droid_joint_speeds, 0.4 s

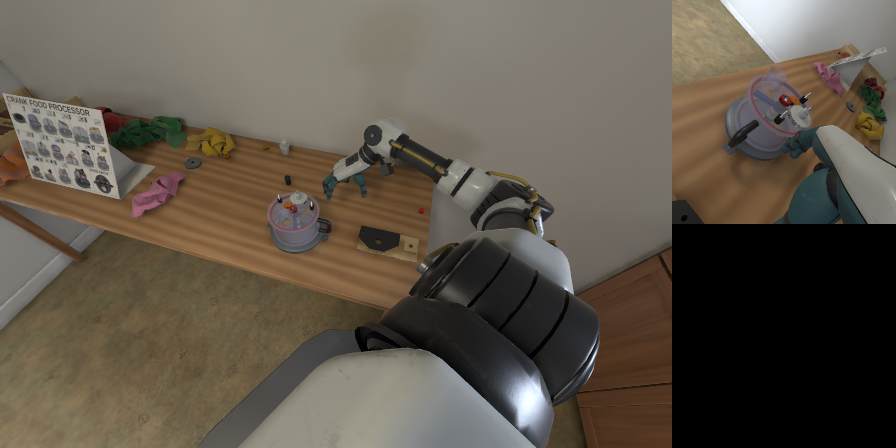R joints 2 63 97 89 -68 -46, 418 -446 130, 0 0 -100, 67 74 0, 91, tips 15 -6 124, 23 99 126, 7 99 125, -10 40 66, -22 39 60. Torso joints 456. Base. Head -43 53. Camera 45 -57 690, 44 -41 -80, -68 -73 0

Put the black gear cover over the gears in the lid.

[0.09, -0.02, -0.24, 0.28, -0.45, -0.85, 0.06, 0.000, 0.000, 0.000, 0.000, 0.000, 0.000, 0.000, 0.000, 0.000, 0.000, 0.000, 0.000, 0.000, 0.000, 0.000, 0.000, 0.000, 0.000, 0.000, 0.00, 0.00]
